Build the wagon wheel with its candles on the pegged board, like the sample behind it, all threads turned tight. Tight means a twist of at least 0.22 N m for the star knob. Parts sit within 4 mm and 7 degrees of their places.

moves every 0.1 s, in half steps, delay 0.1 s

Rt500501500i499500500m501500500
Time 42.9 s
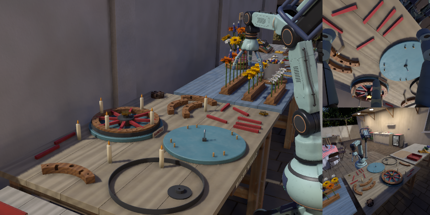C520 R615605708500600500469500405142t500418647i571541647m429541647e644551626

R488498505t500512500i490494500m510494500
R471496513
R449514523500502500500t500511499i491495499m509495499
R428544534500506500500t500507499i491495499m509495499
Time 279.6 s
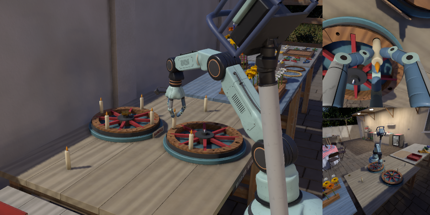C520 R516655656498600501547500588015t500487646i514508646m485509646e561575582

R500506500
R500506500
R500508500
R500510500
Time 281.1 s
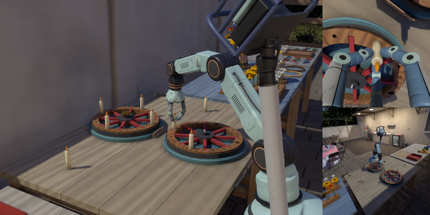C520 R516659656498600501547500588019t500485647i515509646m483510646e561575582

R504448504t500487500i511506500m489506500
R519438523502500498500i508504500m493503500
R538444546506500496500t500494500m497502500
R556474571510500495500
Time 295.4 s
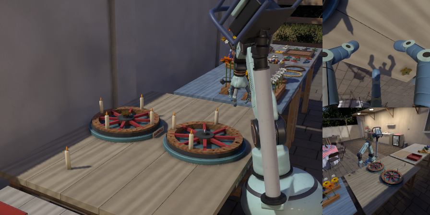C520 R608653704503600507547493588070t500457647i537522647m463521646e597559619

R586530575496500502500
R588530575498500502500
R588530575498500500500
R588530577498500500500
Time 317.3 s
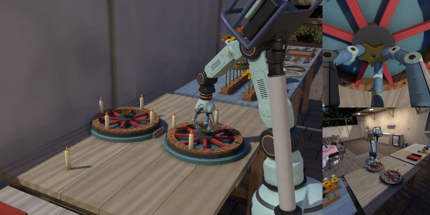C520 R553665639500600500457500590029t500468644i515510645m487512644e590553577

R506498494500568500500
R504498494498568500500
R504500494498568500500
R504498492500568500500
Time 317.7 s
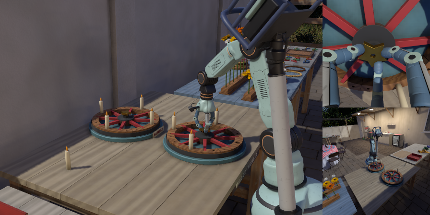C520 R553665639500600500506500600029t500468644i515509645m487512644e590553577

R502498492500568500500
R500498492500568500500i488493493
R500498492498568500500m507490495
R500498492498568500500
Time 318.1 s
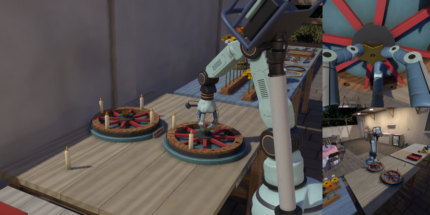C520 R554665639500600500553500585029t500468645i516509645m488513644e591553576

R498498492500568500500i487494493m506488495
R498498492500564500500m505488495
R496498494500550500500t500503499i486496493m504487496
R496498496500534500500m503486496
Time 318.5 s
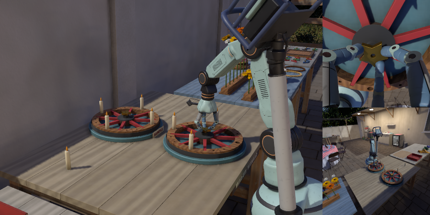C520 R555665638500600500584500555031t500467645i517508645m489515644e591553576

R500500498500498500500i485497493
Rm502485496
R498500498t500509498i481495492m506484495
Ri482495493
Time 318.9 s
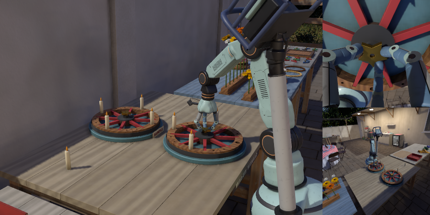C520 R555665638500600500583500556029t500466645i516507645m489512644e591553576

Ri483496493m507484495
R500500500500500500500
Ri482496492
Rt500510497
hold
R500500500500500500500i483497492m507484493
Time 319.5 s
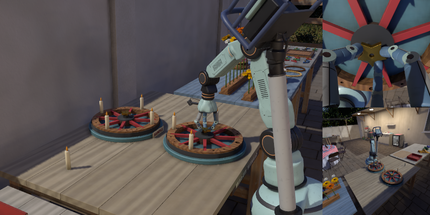C520 R555665639500600500582500557029t500466645i515507646m488511645e591553576

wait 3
Rm506484493
R498500498t500506499i491498497m505493497
R498500496500504500500t500501500i499500500m500499500
R496500494500506500500t500498500i502501500m498501500
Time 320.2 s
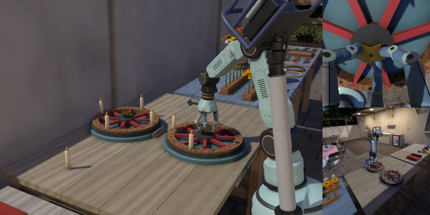C520 R555665639500600500582500557029t500465646i515507646m488512645e591553576

Rt500496500i503502499m496501500
R494490496t500495500i503502499m495500500
R488466493500500500500t500497500
R467452484500498502500t500502500
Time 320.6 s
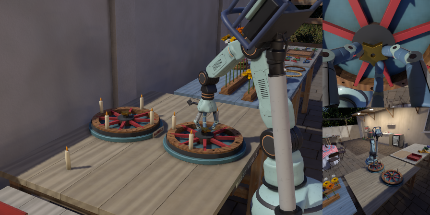C520 R554663638500600500583500555039t500461646i519510646m485516646e592552575

R431460470500498504500t500506500i502501500m497497499
R404476459498498506500i509506501m490503501
R392490454498498508500t500504501m489503501
R390498452498496508500t500501501i507505501
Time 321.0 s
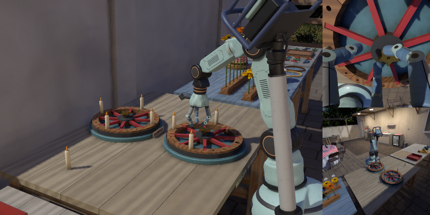C520 R538656631497600500582503557042t500466646i524512646m478515646e590552573

R388500452497496510500
R388500452497496510500i502502500m498501500
R388502452497496512500
R388502452497496512500m499500500
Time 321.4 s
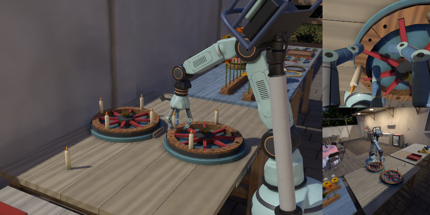C520 R514656620492600498580508559050t500467647i529516647m472517646e582556575

R386502452497496512500
R388502454497496512500
R388500454499496514500
R386500452499496514500
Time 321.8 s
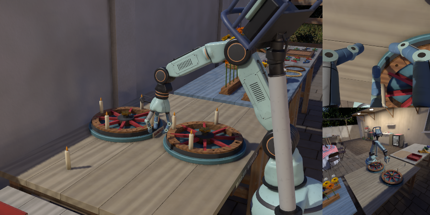C520 R490656610484599496578515561051t500467647i529517647m471517646e571561576

R388502452497496512500
R388502454497496512500
R388502454499496512500
R386502452499496512500
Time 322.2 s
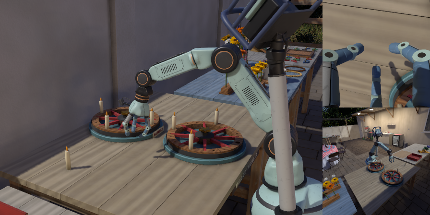C520 R465656599477597495574521563051t500467647i529517647m471517646e557570576

R386502452499496512500
R386502454499496510500
R388502454499496510500
R396502456498498508500
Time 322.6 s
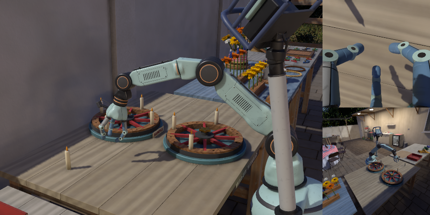C520 R441656589471595494571526565051t500467647i529517647m471517646e542586573

R410500463498498506500
R431502472500498506500
R463502486
hold
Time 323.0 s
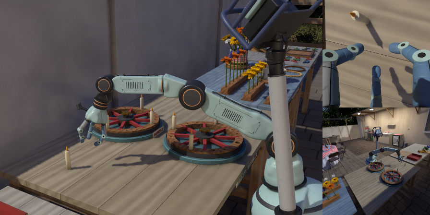C520 R424656581467594493569529566051t500467647i529517647m471517646e530607571

hold
hold
hold
hold
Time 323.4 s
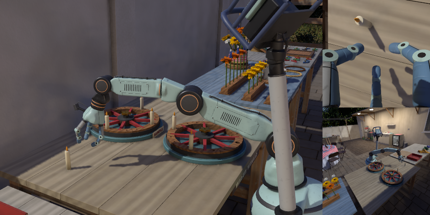C520 R423656581467594493569530566051t500467647i529517647m471517646e530607571

B503503500
B511510500
B520519500
B526525500
B527527500
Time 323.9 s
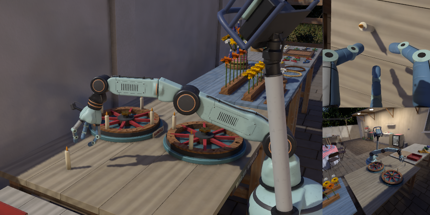C520 R416656579466594493569530566051t500467647i529517647m471517646e520606568

B524524500
B518517500
B509508500
hold
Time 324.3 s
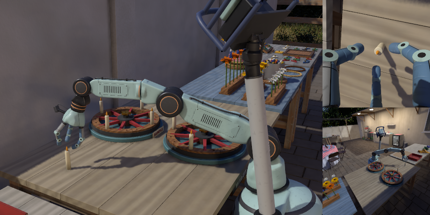C520 R403657575467594493569529566051t500467647i529517647m471517646e509607565

hold
hold
hold
hold
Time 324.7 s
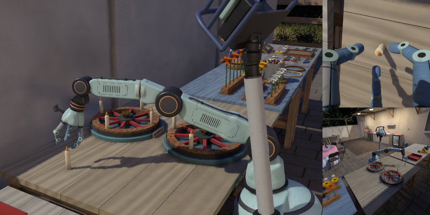C520 R404656575467594493569530566051t500467647i529517647m471517646e510606565

hold
R504528500t500503500i497498500m502498500
R506554500t500505500i495498500m504498500
R504558500i495498500
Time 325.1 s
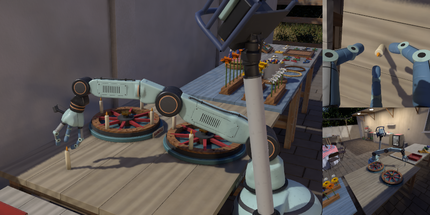C520 R404660575467594493569530566048t500468647i528516647m472516646e511604565

R500544500t500501500i498499500m502499500
R500526500t500506498i493495497m507496498
Rt500502499i497498499m502498499
Rt500506499i493496498m507496498
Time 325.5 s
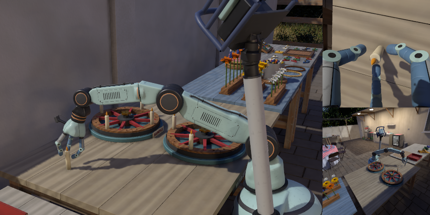C520 R404668575467594493569530566037t500474646i523513645m477513646e511604566

Rt500498501i503502501m498501501
Rt500502501i499499501m502499501
Rt500502501i499499502
hold
Rt500504500i496498500m503498500
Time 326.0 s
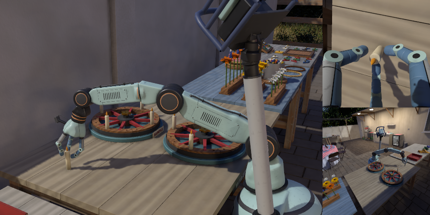C520 R404668575467594493569530566031t500477646i521512647m479512646e511604566

Rt500505500i495497500m503498501
Ri495497500m503498501
Rt500504500i496498500m504498500
Rt500504500i495497500m505497500
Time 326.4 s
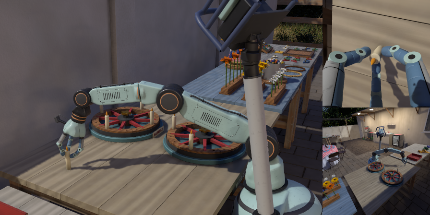C520 R404668575467594493569530566022t500482646i516509647m482510647e511604566

Rt500505500i495497500m505497500
Rt500501500i498499499m502499499
Rt500504498i494497497m506497497
Rt500507496i490495494m510495494
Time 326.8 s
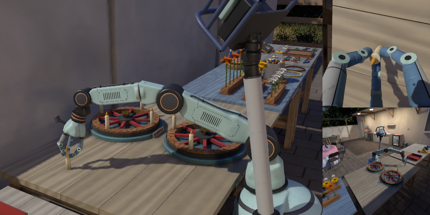C520 R404668575467594493569530566018t500483647i514508648m484509647e511604566

R500496500t500509495i489494493m512494493
R504474500t500508496
R514452505t500507497m511494494
R543444520
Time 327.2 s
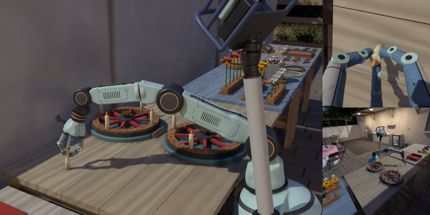C520 R405664575466594493569530566016t500485646i513507646m485509646e512601566

R574450538500502500500
R596460547
R604476548500502498500
R608486548500502498500
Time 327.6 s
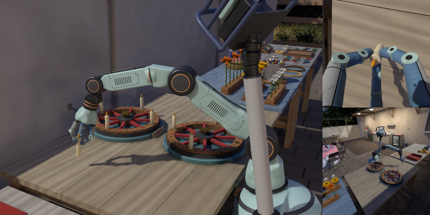C520 R421655584466594493569530565016t500485646i513507646m485509646e528578569

R610490546500504498500
R610490544
R612490542500502498500
R612490540500504498500
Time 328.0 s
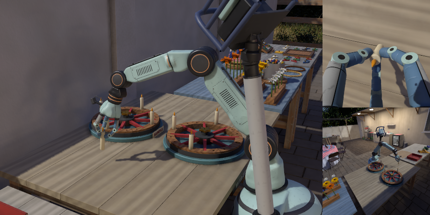C520 R442653592466594494571530564016t500485646i513507646m485509646e542567570

R610490538
R612490536500502498500
R612488534500504498500
R614488532
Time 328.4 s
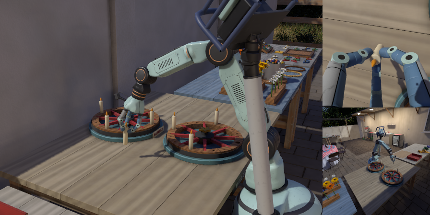C520 R469650602465594495572530562016t500485646i513507646m485509646e563554566

R613490530500504498500
R613490530
R613490528500504496500
R615490524
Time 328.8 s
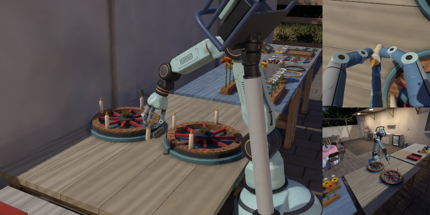C520 R494647608465594496574530560016t500485646i513507646m485509646e577549559

R615488522500504498500
R617488522
R613490524500502498500
R596490543500504498500i489495495m510493494
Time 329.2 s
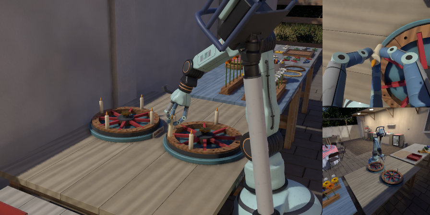C520 R519645613465594497576530558016t500485646i513507646m485509646e584547549

R583490560
R587490563500502496500
R597490553500502498500
R608490540500502498500
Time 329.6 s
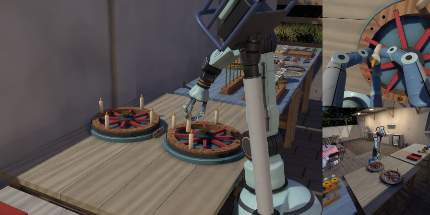C520 R539643625465594498577530556016t500485646i513507646m485508646e581548550

R615490526500504498500
R617492514
R618494502
R617500488498502498500
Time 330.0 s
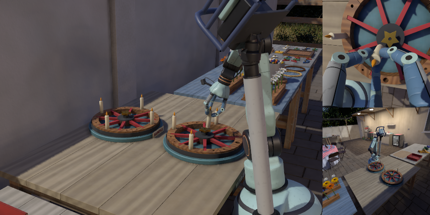C520 R564641629465594498578530555016t500485646i513507646m485508646e579548550

R613508476
R600526461
R581542454500500496500
R546552462
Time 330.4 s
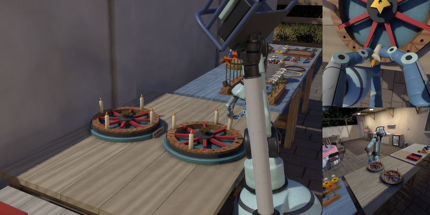C520 R586645622465593499579531554016t500485646i513508646m485508646e577548551

R515552477
R503534490498500498500
hold
hold
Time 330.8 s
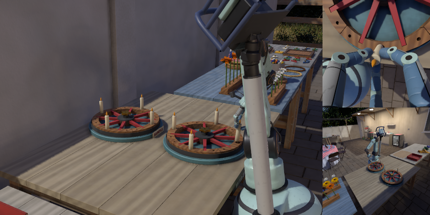C520 R590653618466594499579530553016t500485646i513508646m485508646e578548553

R500500500i490495495m511494494
hold
R500502500500500494500
R500504502501500488500
R498506502
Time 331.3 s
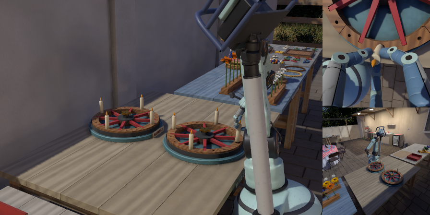C520 R590654618469595499580527553016t500485646i513508646m485508646e578548551

R498506502
R500506500
R502506500
R500506500
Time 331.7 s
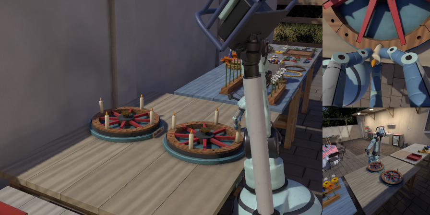C520 R590655618471596499581525554016t500485646i513508646m485508646e578548552

R500506500
R500508500
R500512500
R500512500
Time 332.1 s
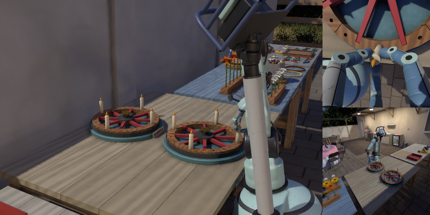C520 R590657618471596499581525554016t500485646i513508646m485508646e578548553

R500512500
R500510500
R500504500500500498500
hold
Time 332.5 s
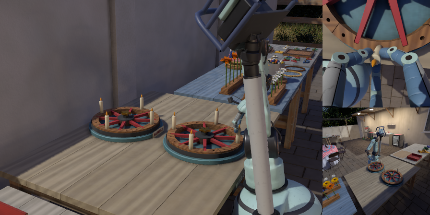C520 R590659618471596499581525553016t500485646i513507646m485508646e579548554

Rt500507496m511495494
hold
hold
Rt500506498i492495496m510495496
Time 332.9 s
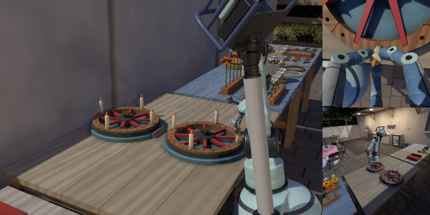C520 R590659618472596499581524554016t500485645i513507646m485509646e578548554

Rt500502499i496498498m504498498
Rt500499500i501500500m499500500
R500496500t500497500i502502500m498501500
R500476502t500496500i504503500m496502500
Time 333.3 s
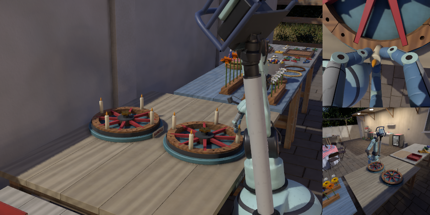C520 R590659618472596499581524554018t500483646i514508646m484509646e578548554

R504452508t500485500i514509500m487507500
R513430519t500475501i523513500m478513500
R526416529t500474501i524513500m478513500
R545410524i516509500
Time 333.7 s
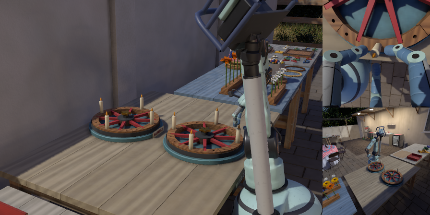C520 R592647621472596499581524553054t500464647i530517647m469517647e577548550

R557410515
R565418515i503502500
R567430524
R561446527
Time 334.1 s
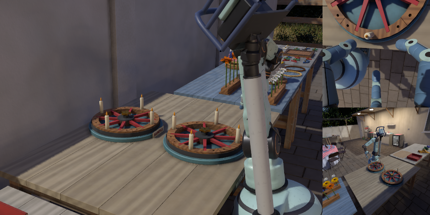C520 R604628625472596499581524553079t500453647i541523647m459524646e578548555

R547462522
R525480513
hold
hold
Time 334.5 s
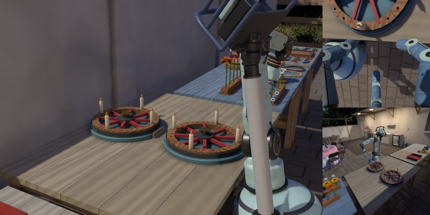C520 R613621629472596499581525553079t500453647i541524647m459524646e581548559

hold
hold
hold
hold
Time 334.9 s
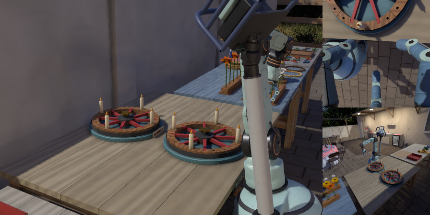C520 R612622629472596499581525553079t500453647i541524647m459524646e581548559

hold
hold
hold
hold
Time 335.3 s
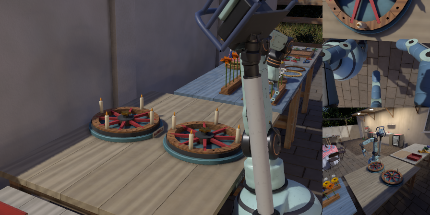C520 R612622629472596499581525553079t500453647i541524647m459524646e581548559

done
